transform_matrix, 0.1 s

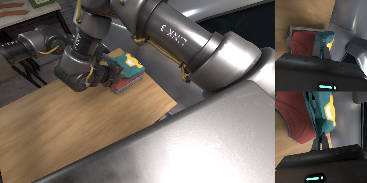R 495 -121 134, 33 -59 -73, 16 -73 66, 7. L 630 -91 135, 17 -63 -75, 16 -74 66, 7. Base. Head -25 60. Camera 111 -28 633, 45 -21 -87, -42 -91 0
right matrix: 0.929 0.158 0.334 0.495 0.337 -0.733 -0.591 -0.121 0.152 0.661 -0.735 0.134; gripper: 0.007
left matrix: 0.973 0.155 0.170 0.630 0.229 -0.738 -0.635 -0.091 0.027 0.656 -0.754 0.135; gripper: 0.007
base: 0.000 0.000 0.000
head: -0.438 1.047

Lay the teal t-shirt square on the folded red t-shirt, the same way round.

right matrix: 0.929 0.157 0.335 0.493 0.337 -0.733 -0.591 -0.113 0.153 0.662 -0.734 0.121; gripper: 0.004
left matrix: 0.972 0.159 0.173 0.628 0.234 -0.738 -0.633 -0.082 0.027 0.656 -0.754 0.121; gripper: 0.005
